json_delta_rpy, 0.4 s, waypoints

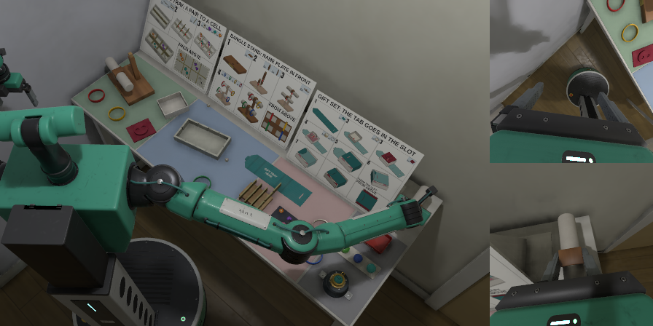R 164 -1052 79, 50 -40 -76, -63 -77 -1, 41. L 419 298 297, 0 0 -100, 0 -100 0, 110. Base. Camera -542 -501 1456, 53 2 -85, 2 -100 -1

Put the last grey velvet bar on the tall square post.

{"right": {"position": {"x": -44.3, "y": 47.4, "z": 143.8}, "rotation": {"roll": 3.4, "pitch": 1.3, "yaw": 12.1}, "grip": 0.29}, "left": {"position": {"x": -0.1, "y": 0.2, "z": 0.0}, "rotation": {"roll": -0.1, "pitch": -0.1, "yaw": 0.0}}}
